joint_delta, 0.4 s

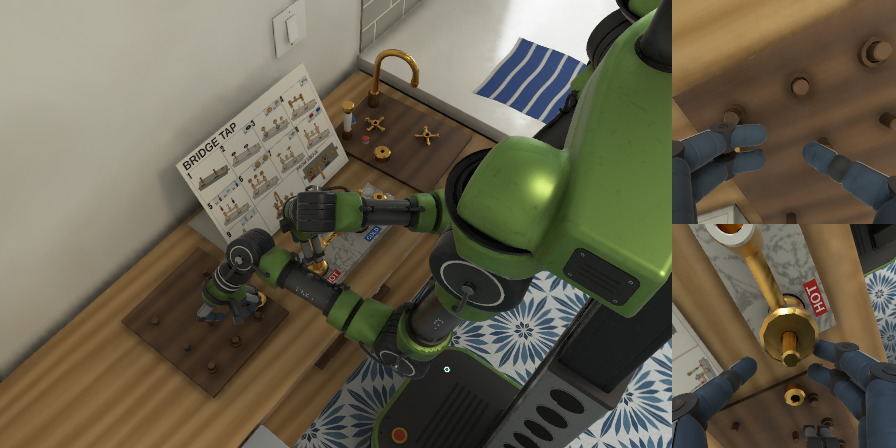R joints -49 21 84 -37 -89 -115, 487 139 132, 0 0 -100, -93 36 0, 45, tips 0 -33 145, 12 32 146, -12 28 146. L joints 7 5 93 -33 -75 -123, 529 336 58, 0 0 -100, 48 88 0, 28, tips 0 23 129, 12 -22 130, -12 -22 131. Torso joints 780. Base. Camera -10 644 1262, 35 -44 -83, -78 -62 0

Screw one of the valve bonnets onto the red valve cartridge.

R505461556501489487501t500500500i500499500m500504500 L500499501500500500501t500499500i500501500m500500500 B500500500
